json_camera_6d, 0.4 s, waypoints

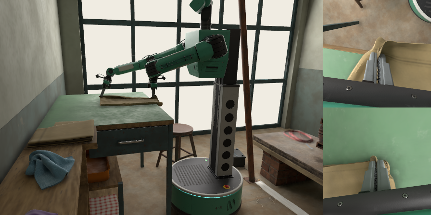R -497 -102 1964, -31 93 -18, -25 10 96, 3. L -68 -98 1955, -1 90 44, 18 43 -88, 3. Base. Camera 1225, 1 -97 -25
{"right": {"position": [-0.497, -0.102, 1.964], "rotation": [-0.915, -0.348, -0.203, -0.252, 0.100, 0.963], "gripper": 0.003}, "left": {"position": [-0.068, -0.098, 1.955], "rotation": [0.983, -0.075, 0.167, 0.183, 0.433, -0.883], "gripper": 0.003}, "base": [0.000, 0.000, 0.000]}

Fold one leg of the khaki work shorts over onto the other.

{"right": {"position": [-0.496, -0.100, 1.965], "rotation": [-0.916, -0.348, -0.201, -0.259, 0.128, 0.957], "gripper": 0.005}, "left": {"position": [-0.068, -0.096, 1.956], "rotation": [0.983, -0.075, 0.168, 0.183, 0.433, -0.882], "gripper": 0.000}, "base": [0.000, 0.000, 0.000]}
